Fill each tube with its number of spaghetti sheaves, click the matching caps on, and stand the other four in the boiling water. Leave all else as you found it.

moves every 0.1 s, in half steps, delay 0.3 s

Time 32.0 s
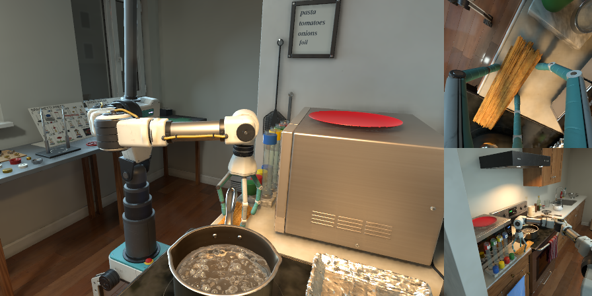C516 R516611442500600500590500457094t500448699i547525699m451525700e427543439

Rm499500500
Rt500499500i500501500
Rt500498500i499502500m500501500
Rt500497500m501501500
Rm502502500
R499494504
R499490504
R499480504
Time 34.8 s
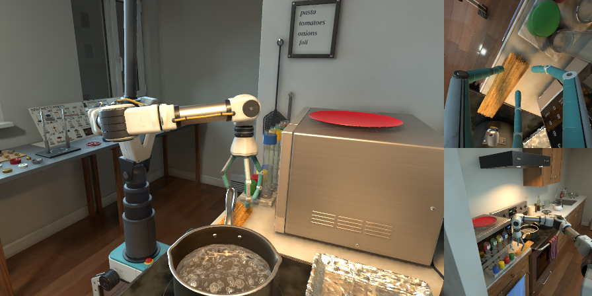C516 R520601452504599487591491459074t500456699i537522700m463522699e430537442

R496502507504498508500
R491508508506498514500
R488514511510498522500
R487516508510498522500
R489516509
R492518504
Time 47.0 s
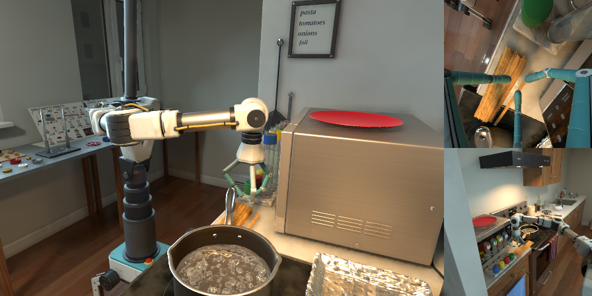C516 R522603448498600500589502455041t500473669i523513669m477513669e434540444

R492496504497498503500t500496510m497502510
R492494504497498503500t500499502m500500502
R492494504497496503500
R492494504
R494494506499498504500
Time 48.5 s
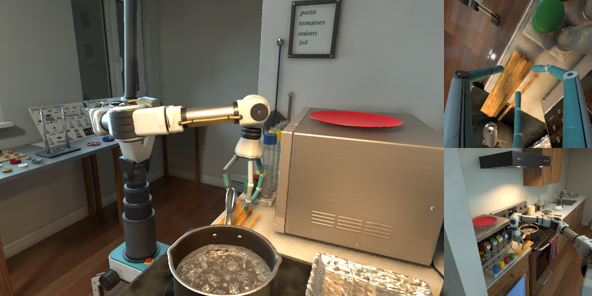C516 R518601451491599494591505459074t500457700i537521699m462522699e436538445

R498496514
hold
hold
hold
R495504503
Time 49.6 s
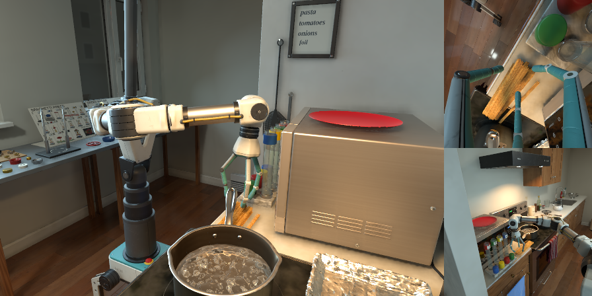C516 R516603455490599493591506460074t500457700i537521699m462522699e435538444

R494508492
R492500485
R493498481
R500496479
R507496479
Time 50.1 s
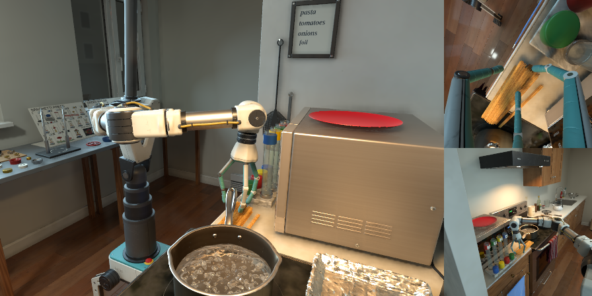C516 R515606454490599494592506461074t500457700i537521699m462522699e433539443

R509496478
R511498478
R509498478
R510496482
R507492490
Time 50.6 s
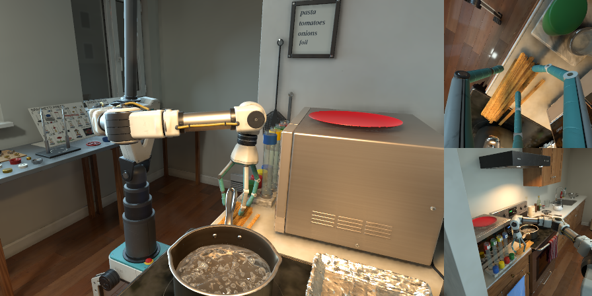C516 R515606449490599494592507461074t500457700i537521699m462522699e434539443

R504488501
R500482508
R496478511
R497482510
hold
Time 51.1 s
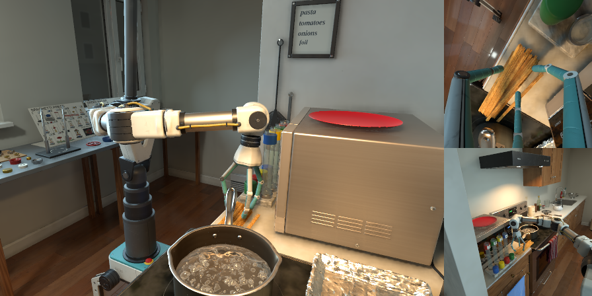C516 R517605446490599494592506461074t500457700i537521699m462522699e435539444

hold
hold
R501502503501502498500t500503494i497498492m502499496
R506508502501504496500t500509479i492496477m507496481
R508512500502504494500t500512469i490494470m511494469
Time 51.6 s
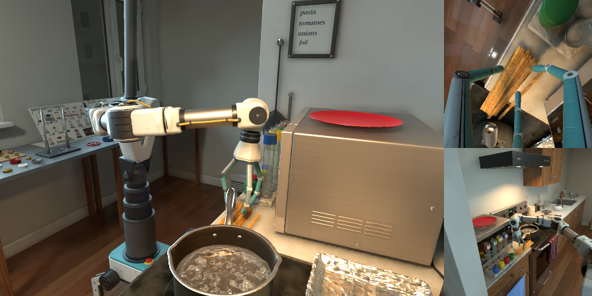C516 R517603447490599494592506461074t500457700i537521699m462522699e435538444

R508514500502504494500t500511478i491495480m509495476
R508514500502504494500t500511490i492495491m508495488
R508514500504504495500t500510498i492496498m508495497
R508514500504504495500t500505500i495497500m505497500
R510514501504504495500t500503500i497498500m504498500
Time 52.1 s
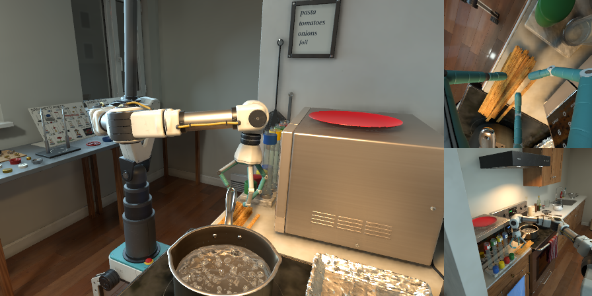C516 R519605447493600495591504459042t500472668i524513668m476514668e434540444

R508516502502504494500t500504498i496498498m503498498
R508514502502504494500t500501500i499500500m501499500
R508514502502504494500
R510514501504504495500
R510514501504504495500
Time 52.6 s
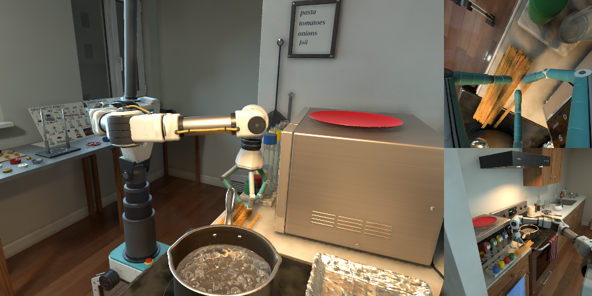C516 R521609447496600497590502456023t500482666i515509666m484509666e434542443

R510516501504504495500
R506516502
R501516503
R499514504
R499512504
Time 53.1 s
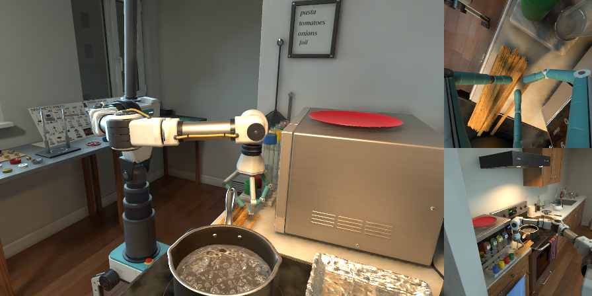C516 R523613446500600500589500454025t500481668i516509668m483509667e434544443

hold
hold
hold
hold
R499498504t500505500i496497500m504498500
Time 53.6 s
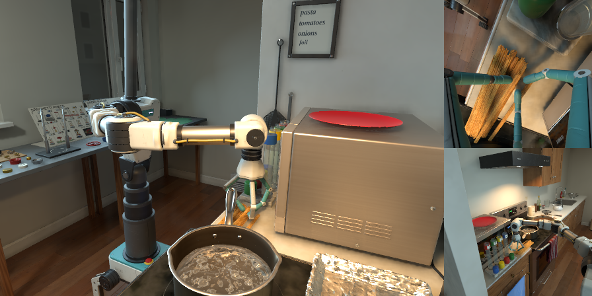C516 R523616447500600500589500454025t500481668i516509668m483509667e434546442

hold
Rt500505500i496497500m504498500
Rt500505500i496498500m504498500
R499498502t500500499i495498500m504498500
Rt500499500i495497500m504497500
Ri496496500m504497500
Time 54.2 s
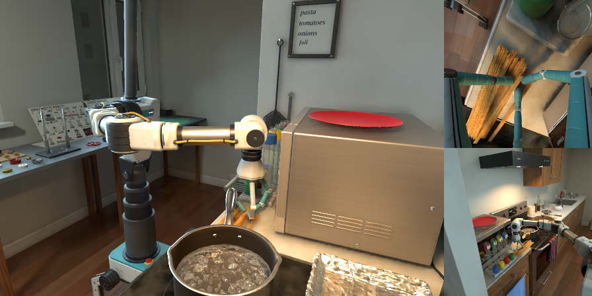C516 R523616447500600500589500454015t500486668i512507668m488507667e434546442

Ri496496499m504497500
Ri495496499m499500500
Rt500502499i498498498m501499499
Rt500505498i497497497m504497497
Rt500505497i496496496
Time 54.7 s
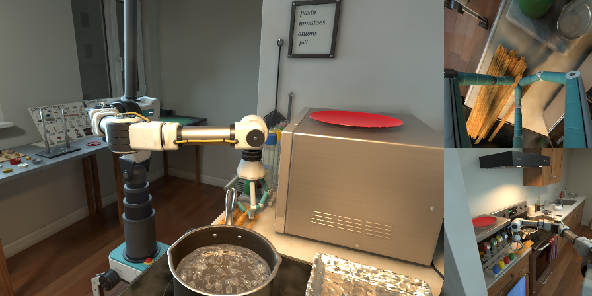C516 R523616446500600500589500453008t500485668i506504668m493505668e434546443

hold
hold
Rt500507496i493494495m507495495
Rt500512493i488491491m512492492
Rt500513492i486490489m514491490
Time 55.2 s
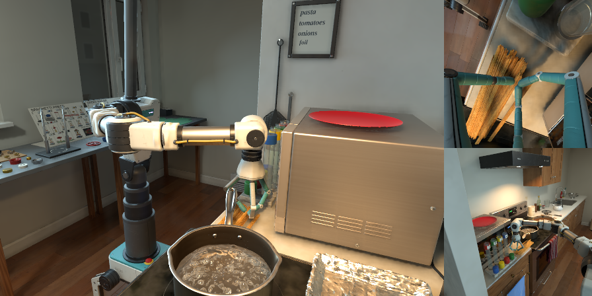C516 R523616446500600500589500454006t500486667i505504667m494505667e434546443

Rt500513493
Rt500509496m513491490
Rt500509497m513490490
hold
hold
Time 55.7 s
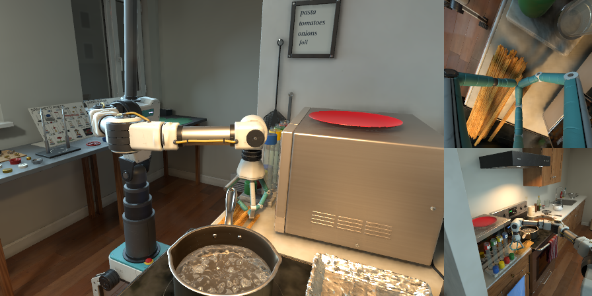C516 R523616447500600500589500454002t500491662i504505667m495505667e434546443

hold
hold
hold
R499498504
R499496504
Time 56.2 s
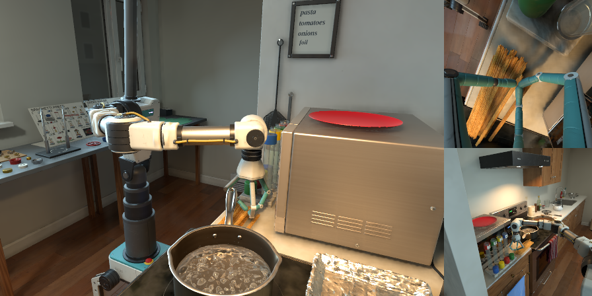C516 R523616447500600500589500454002t500491662i504505668m495505668e434546443

R499490504
R499484504
R493472510
R484464516
R485468514
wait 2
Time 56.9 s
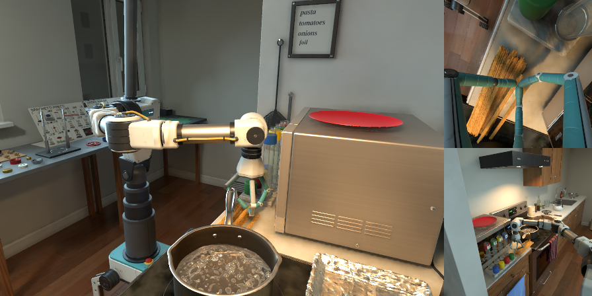C516 R523613447500600500589500454002t500491662i504505668m496505668e433544442

R499496504
hold
hold
hold
R491482510
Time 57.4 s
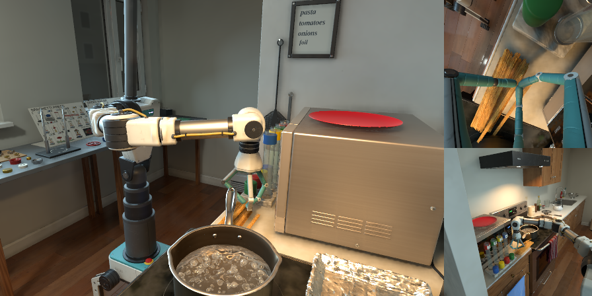C516 R521610448500600500589500454002t500491662i504505668m496505668e432543442

R482466517
R471440527501500498500
R463420532503500497500
R457396531512504489500
R454378526521508481500e429474472
R454364521530512470500e408480465
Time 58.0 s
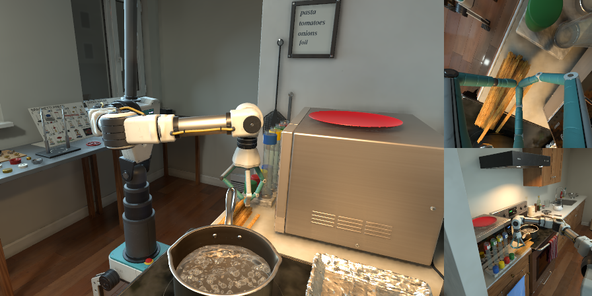C516 R519605451501600500589499454002t500491662i504505668m496505668e429540440

R458356520537514463500e402492465
R466350521542518459500e403498470
R474348521545518457500
R487346521545518455500
R497350524545518455500
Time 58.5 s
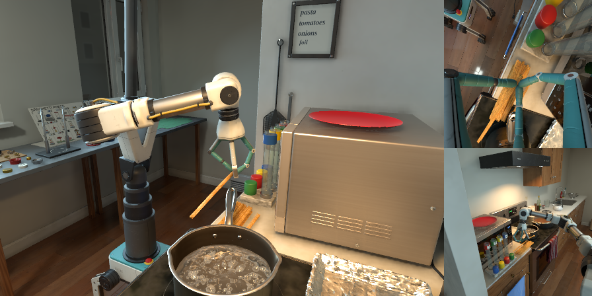C516 R511579456519597516585493447002t500491662i504505668m496506668e412537434

R510354528545518455500
R522358530545518455500
R533360535543518455500e471510493
R543362536543518455500
R552366541543518455500
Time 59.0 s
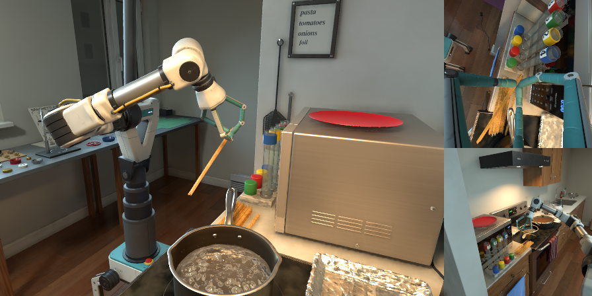C516 R512548462550577540573487433002t500491662i504505668m496506668e399538431

R558370543543518455500
R561374546543518455500
R560376548543518455500
R561382546543518457500e515522500
R558392541540516458500e518520502
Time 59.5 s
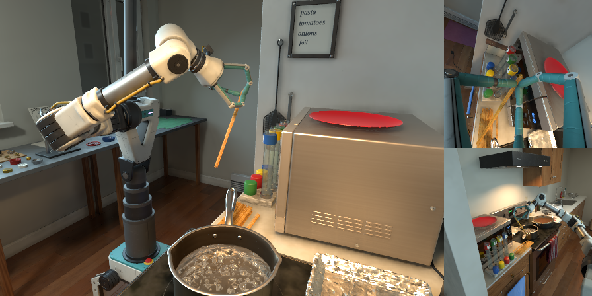C516 R524518470575543550560489421002t500491662i504505668m496506668e398540430

R550410528534514465500e520518502
R540432521525510472500
R526460510516506482500
R513478506
hold
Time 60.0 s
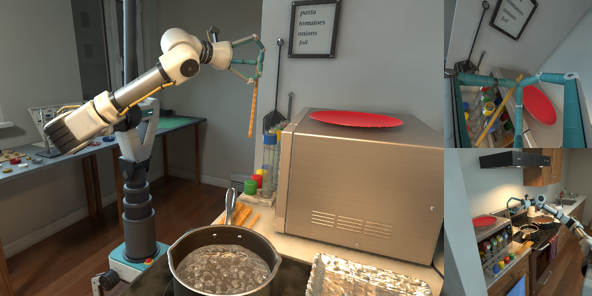C516 R536494478587507548549497413002t500491662i504505668m496506668e403543431

hold
hold
hold
hold
hold
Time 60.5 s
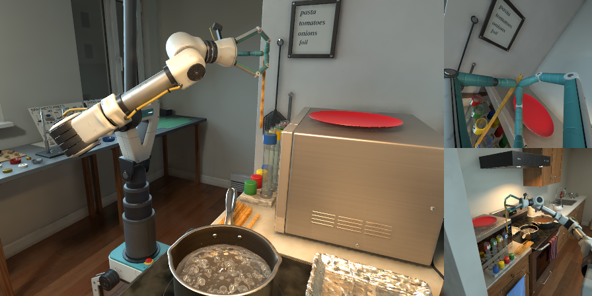C516 R539490478588499547547499412002t500491662i504505668m496506668e405544431

R500498506
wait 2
R506498500502502501500
R516500495
R527500487
R534500485502502501500
R532500485
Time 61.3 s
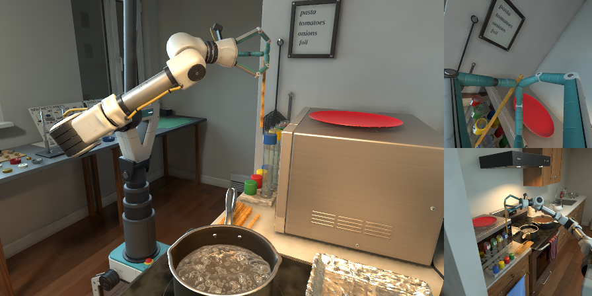C516 R540490478589499546546499411002t500491662i504505668m496506668e405544431

R529504488
R518512495
R509526499
R499540504
R494552505500502500500
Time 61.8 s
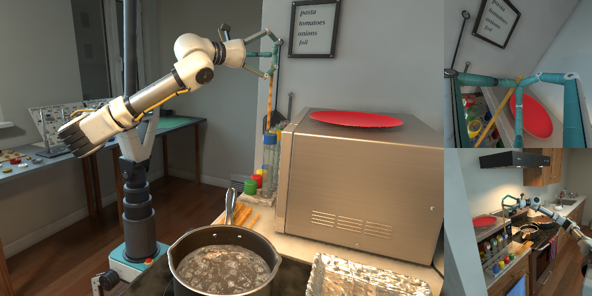C516 R546491474589499546546501411002t500491662i504505668m496506668e410545433

R494562505500508500500
R496570505500514500500
R496576505500520500500
R496578505500526500500e445498489
R496580505499528502500e438476491
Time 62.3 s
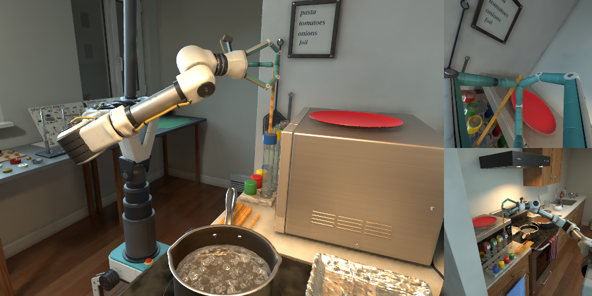C516 R547501474590499543543501410002t500491662i504505668m496506668e406550431

R496578505499528502500
R496570507498524499500
R496564507498522499500
R498560508499520502500
R498562508499522504500e496514499
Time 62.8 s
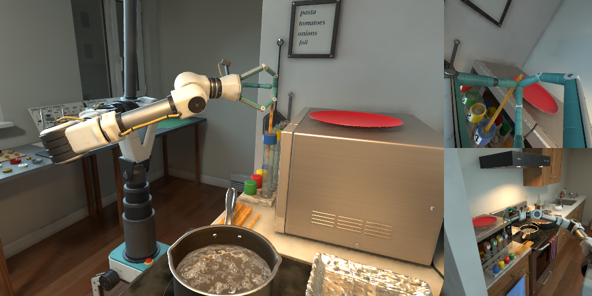C516 R547517473596499527527501404002t500491662i504505668m496506668e395545430

R498568506499524504500
R500570500500522500500
R501564498501518498500
R500550500498512493500
R499534502495506490500
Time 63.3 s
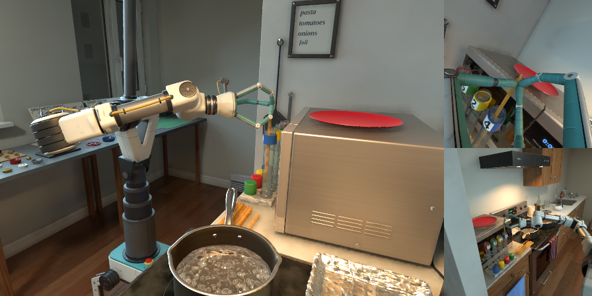C516 R546532473599500512512500401002t500491662i504505668m496506668e394547429

R499518504
hold
hold
hold
hold
